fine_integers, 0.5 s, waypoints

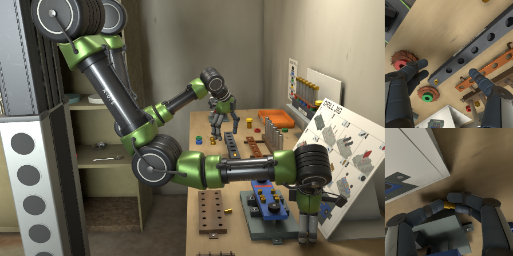R 610 -275 0, 0 0 -100, -30 -95 0, 11, tips 0 -17 129, 12 6 130, -12 17 131. L 482 297 101, 0 0 -100, 77 64 0, 78, tips 0 48 146, 12 -47 147, -12 -47 147. Base. Camera 321 -1038 531, 2 96 -29, 100 -3 -4
60971,-27545,-6,31011,-4764,72,1093,0,-1660,12851,1151,595,12960,-1152,1689,13072,48182,29696,10071,13314,28404,4,7816,0,4808,14574,1152,-4726,14660,-1152,-4711,14651,0,0,0

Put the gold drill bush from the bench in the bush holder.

60923,-27626,863,31000,-4765,73,0,0,-1509,12796,1152,601,12965,-1151,1344,12938,48174,29680,10082,13312,28399,9,7876,0,4803,14581,1152,-4727,14655,-1151,-4746,14650,4,-4,-2
